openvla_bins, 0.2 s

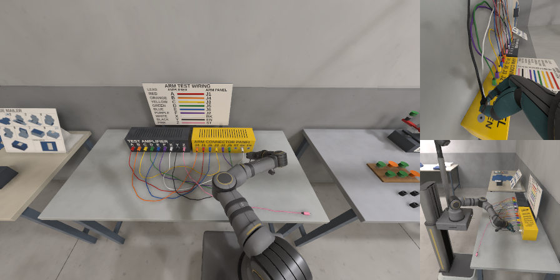R 244 95 880, 15 5 99, -98 -14 16, 2, tips 13 28 104, 13 48 105, 6 38 53. Base. Camera 761, 0 -71 -70

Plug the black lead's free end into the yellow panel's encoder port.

130 123 142 127 116 114 0 128 128 128 128 128 128 128 128 128 128 128 128
